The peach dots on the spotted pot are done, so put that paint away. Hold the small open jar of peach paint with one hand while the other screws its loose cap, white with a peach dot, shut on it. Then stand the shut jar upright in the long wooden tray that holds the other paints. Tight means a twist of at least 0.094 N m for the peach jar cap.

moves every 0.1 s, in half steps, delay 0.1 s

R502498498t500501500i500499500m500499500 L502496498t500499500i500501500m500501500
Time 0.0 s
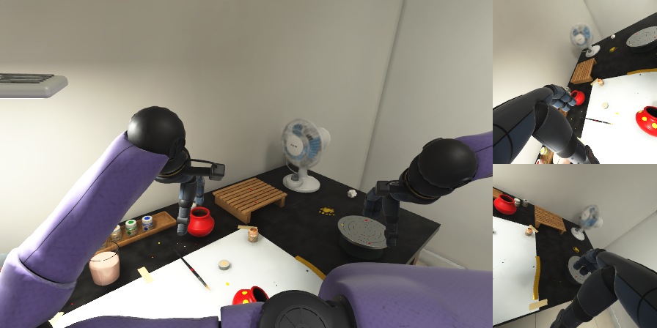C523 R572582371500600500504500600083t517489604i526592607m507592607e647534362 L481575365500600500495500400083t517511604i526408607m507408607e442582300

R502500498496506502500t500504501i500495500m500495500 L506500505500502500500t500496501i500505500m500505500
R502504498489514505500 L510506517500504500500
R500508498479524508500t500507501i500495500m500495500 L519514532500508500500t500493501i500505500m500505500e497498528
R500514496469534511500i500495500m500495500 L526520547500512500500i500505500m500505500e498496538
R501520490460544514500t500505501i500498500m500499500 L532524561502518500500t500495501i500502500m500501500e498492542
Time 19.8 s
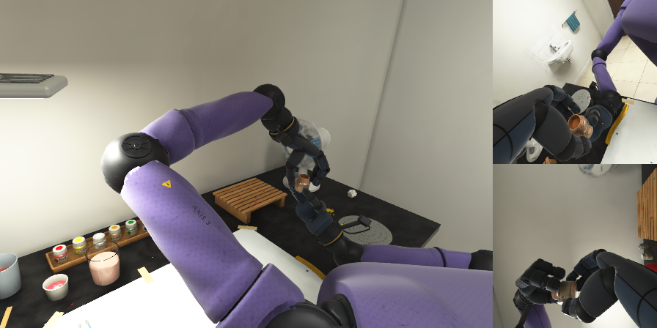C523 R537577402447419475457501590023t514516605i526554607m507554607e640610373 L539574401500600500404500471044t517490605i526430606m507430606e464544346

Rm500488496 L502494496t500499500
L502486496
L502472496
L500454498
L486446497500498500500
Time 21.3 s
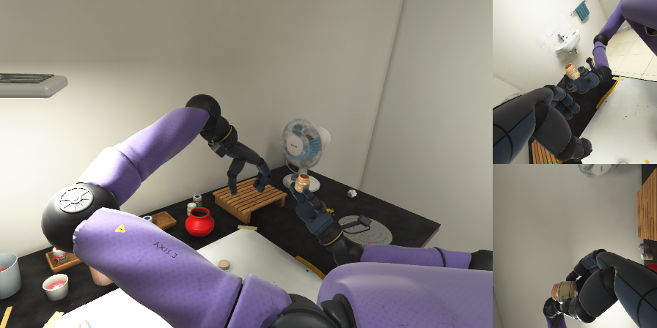C523 R537577402447419475457501590023t514516606i526554608m507554608e640610373 L505585400500600500410500457046t517490605i526429606m507429606e448563330

L470594495500488500500
L476596496500490500500
L484596499500492502500
L490588499500492502500
L494578497500494500500
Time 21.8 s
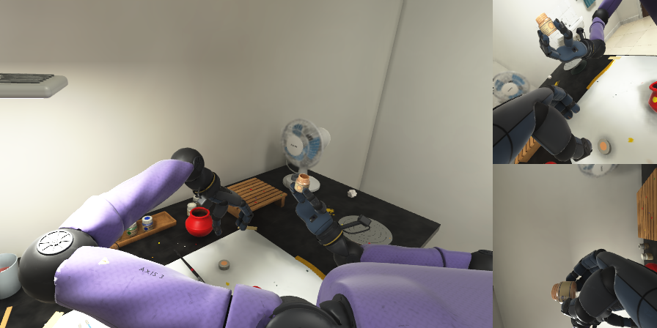C523 R537577402447419475457501590023t514516606i526554608m507554608e640610373 L498612400500600500414500449046t517490605i526429606m507429606e445574324

L498566498500496500500
L500550496
L502536496
L502524498
L500512498
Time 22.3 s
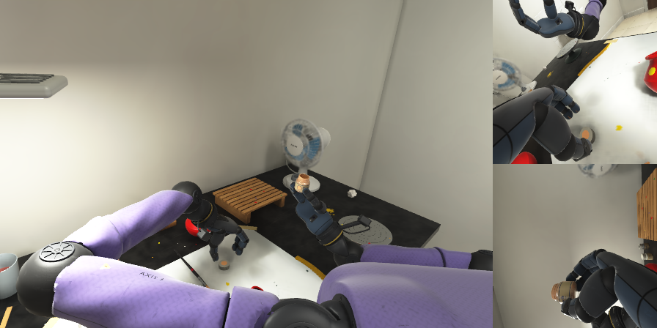C523 R537577402447419475457501590023t514516606i526554608m507554608e640610373 L497628400500600499415500447046t517490605i526429606m507429606e444577324

L500502498
hold
hold
hold
hold
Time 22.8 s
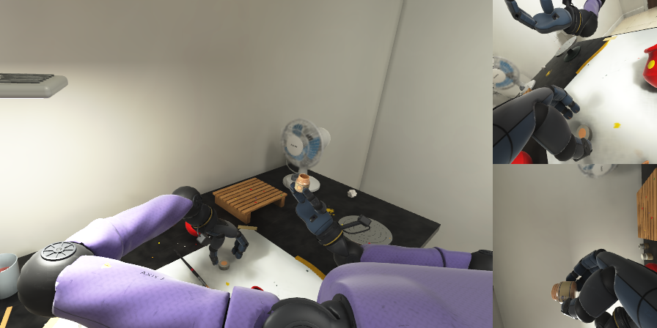C523 R537577402447419475457501590023t514516606i526554608m507554608e640610373 L497629400500600500415500447046t517490605i526429606m507429606e444577324

hold
hold
hold
hold
hold
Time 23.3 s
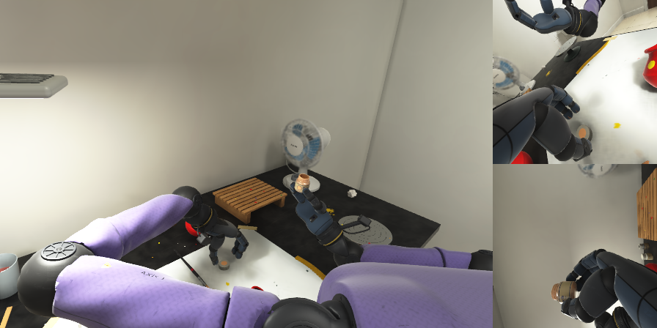C523 R537577402447419475457501590023t514516606i526554608m507554608e640610373 L497629400500600500415500447046t517490605i526429606m507429606e444577324

hold
hold
hold
hold
hold
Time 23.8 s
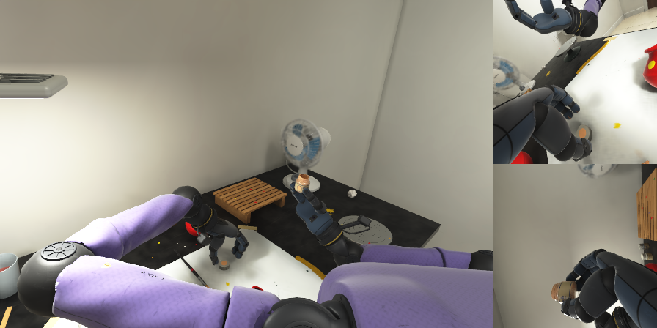C523 R537577402447419475457501590023t514516606i526554608m507554608e640610373 L497629400500600500415500447046t517490605i526429606m507429606e444577324

hold
hold
hold
L502498500
L500502502
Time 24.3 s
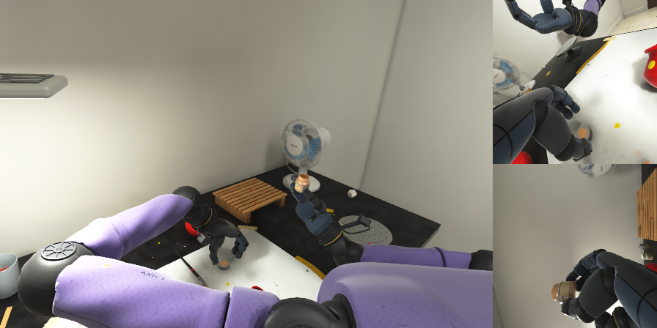C523 R537577402447419475457501590023t514516606i526554608m507554608e640610373 L497629400500600500415500447046t517490605i526429606m507429606e444577324

L500504502
L500506504e503502508
L500506504
L498506502
L500504500
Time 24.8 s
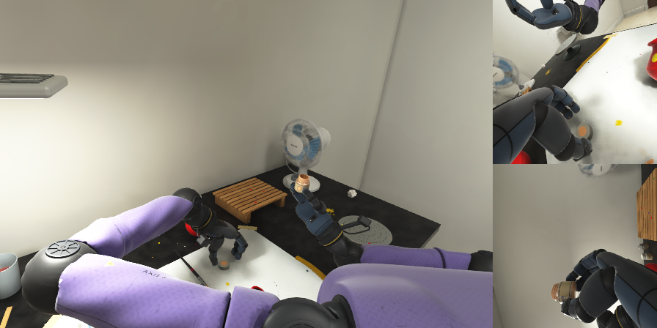C523 R537577402447419475457501590023t514516606i526554608m507554608e640611374 L497631402500600499415500447046t517490605i526429606m507429606e445577325

L500506498
L500508498
L502508498
L502506498
L502502498
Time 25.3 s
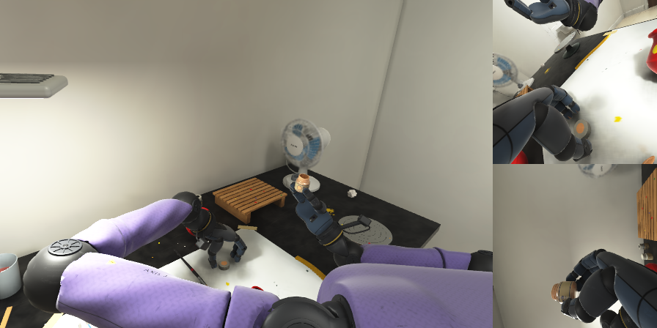C523 R537577402447419475457501590023t514516606i526554608m507554608e640610374 L497634402500600499415500447046t517490605i526429606m507429606e445577326

L502502498
L502502496
L500502496
L500502498
L502502498
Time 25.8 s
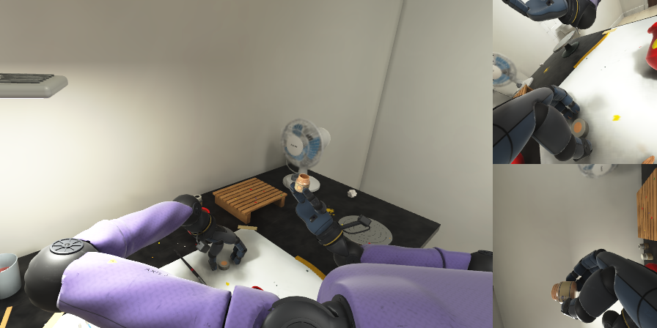C523 R538577402447419475457501590023t514516606i526554608m507554608e640610374 L497636402500600500415500447046t517490605i526429606m507429606e445578326

L502502498
L502504496
L502496496
hold
hold
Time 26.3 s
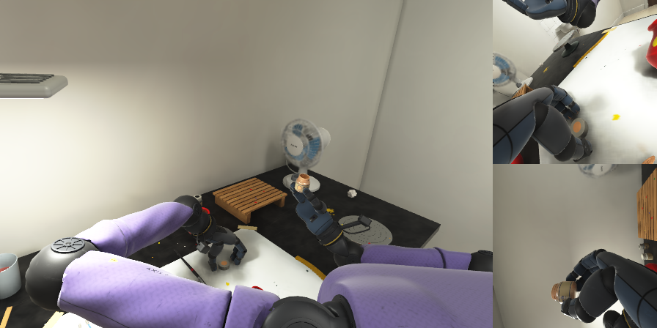C523 R537577402447419475457501590023t514516606i526554608m507554608e640611374 L497636402500600499415500447046t516491605i526429606m507429606e445577326

hold
hold
Lt501499500
Lt500494500i500505500m500505500
hold
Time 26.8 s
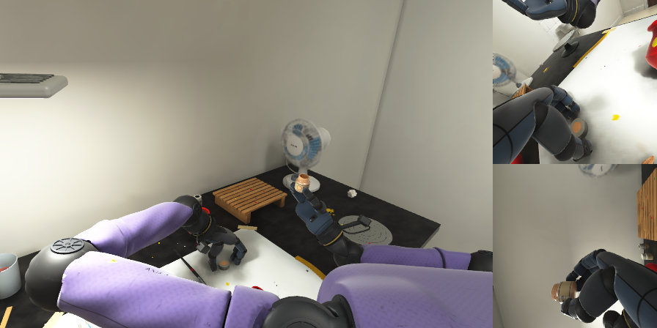C523 R537577402447419475457501590023t514516606i526554608m507554608e640610374 L497636402500600499415500447046t517490605i526429606m507429606e445577326

Li500505500m500505500
Lt500496500i500505500m500505500
Lt500496500i500505500m500505500
Li500505500m500505500
Lt500496500i500504500m500504500
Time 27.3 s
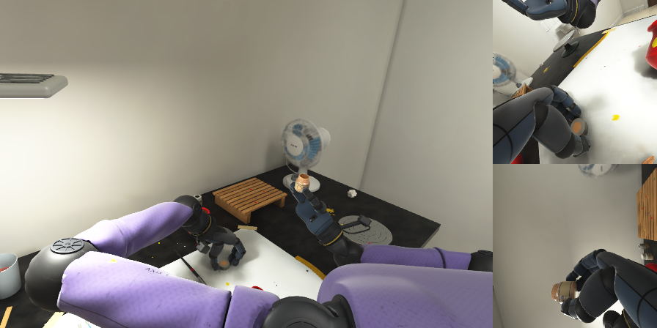C523 R537577402447419475457501590023t514516606i526554608m507554608e640610374 L497636402500600499415500447031t517484605i526438606m507438606e445577326

Lt500496500i500504500m500504500
Lt500496500i500504500m500504500
Lt500496500i500504500m500504500
Lt500501500i500505500m500499500
Li500505500
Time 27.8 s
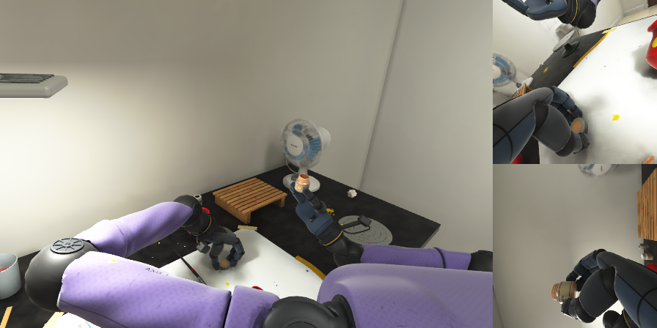C523 R538577402447419475457501590023t514516606i526554608m507554608e640610374 L497636402500600499415500447024t517482606i526442607m507442607e445577326

Li500505500
hold
Lt500494499i500503499m500501499
Lt501489498i500506498m500503499
Lt501485497i500508497m500504498
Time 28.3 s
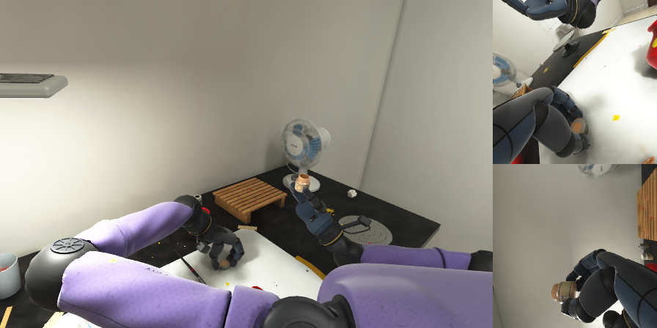C523 R538577402447419475457501590023t514516606i526554608m507554608e640610374 L497636402500600500415500447024t517483605i526443606m507443606e445577326

Li500508497
Li500509497m500505499
hold
hold
L502486500
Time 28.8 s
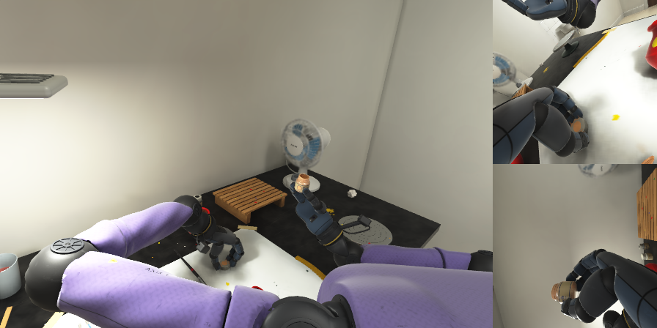C523 R537577402447419475457501590023t514516606i526554608m507554608e640610374 L497636402500600499415500447022t517481605i526444606m507444606e445577326

R502496496498500498500 L504472502502498500500
R502496496496500498500 L505454507502490500500
R504498496496500498500 L505438509500478500500
R502498496494500495500 L507418513500464500500
R502496496492500495500 L509406515500452500500
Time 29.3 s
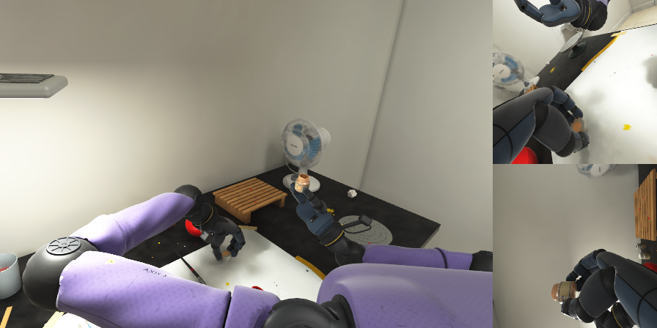C523 R538577402445420477457503590023t514516606i526554608m507554608e641611374 L497627404500600500420500440022t517481605i526444606m507444606e445576325

R504496496494500495500 L511404513500446500500
R504498496496500496500 L513410509500442500500
R502496498496500498500 L515414507500440500500
R502496496496500498500 L516418503500440498500
L518420502500442498500
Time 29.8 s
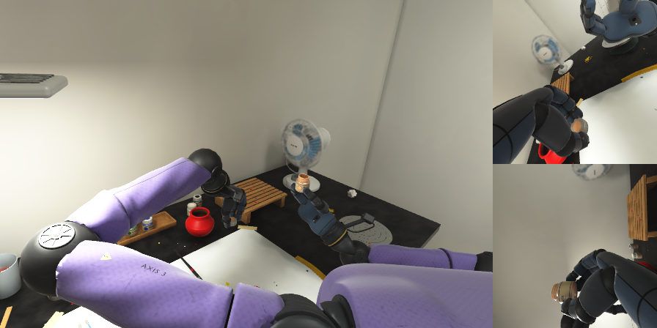C523 R538577402442421482458510590023t514516606i526554608m507554608e644611374 L500601408499600501465500406022t517481605i526444606m507444606e447566326

R502498498498500500500 L522422500500442498500e526440527
R502496498498500500500 L526422496500442500500
L527422494498442500500
R502496496 L531416493500442498500
L537414489500442498500
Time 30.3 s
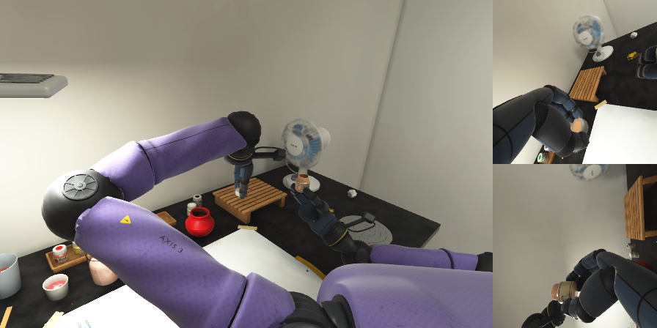C523 R538577402441421483458512590023t514516606i526554608m507554608e644611374 L505582408499600500514500401022t517481605i526444606m507444606e454550331

L547414486500444500500t499487498
L562418484500448500500
L576436481500464500500e582432524
L584456480500482500500e574452525
L580482481500492500500
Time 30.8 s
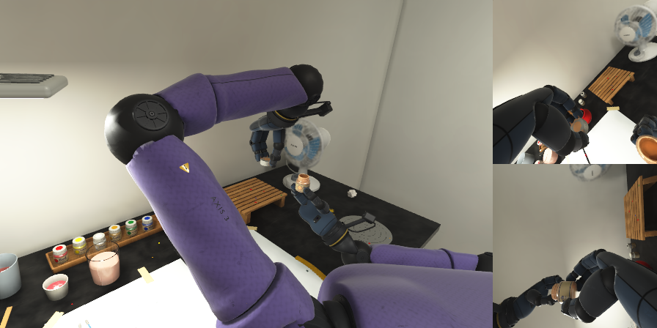C523 R538577402441421483458512590023t514516606i526554608m507554608e644611373 L522560404499600501559501419022t517481606i526444606m507444606e478525337

L572498483e546486528
L560504486e526510547
R500496498 L543506488e513528559
L527504492e505532551
L517500494e505526537
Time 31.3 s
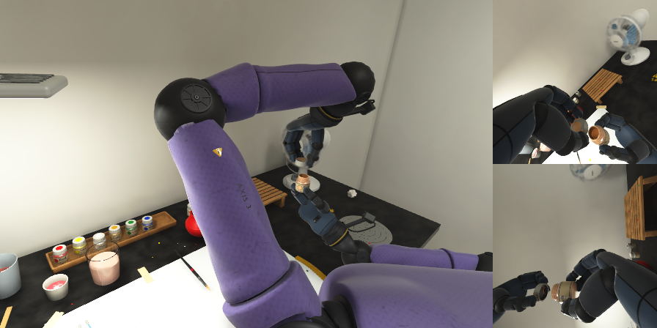C523 R538577402441421483458512590023t514516606i526554608m507554608e644611374 L538561401499600501561501421022t517481606i526444606m507444606e484527348

Le502514520
hold
hold
hold
hold
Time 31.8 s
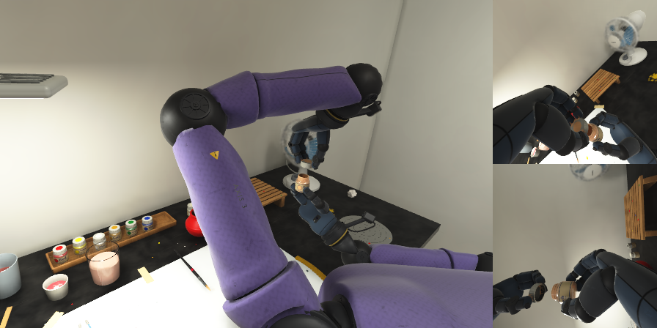C523 R538577402441421483458512590023t514516606i526554608m507554608e644611374 L540561400500600501561501421022t517481606i526444606m507444606e484528350

L502498498
hold
hold
hold
hold
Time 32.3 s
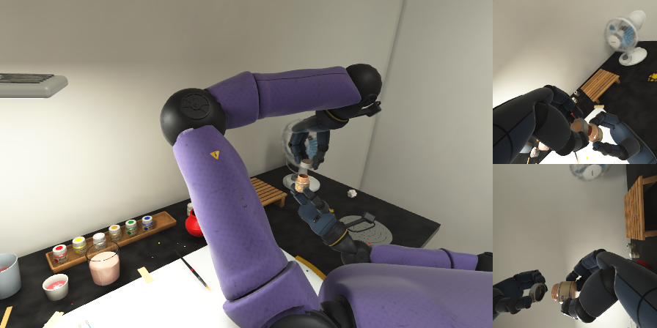C523 R538577402441421483458512590023t514516606i526554608m507554608e644611374 L540561400500600501561501421022t517481606i526444606m507444606e485528350

hold
hold
hold
hold
hold
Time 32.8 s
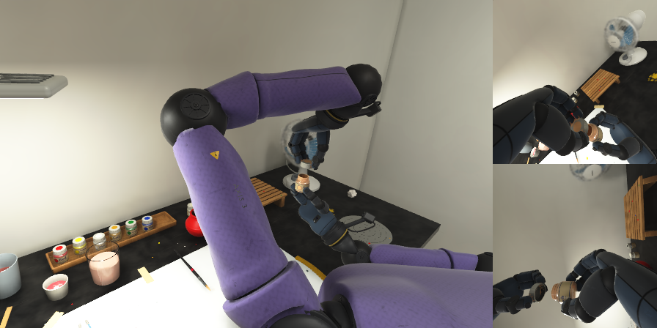C523 R538577402441421483458512590023t514516606i526554608m507554608e644611374 L540561400500600501561501421022t517481606i526444606m507444606e485528350

hold
hold
hold
hold
hold
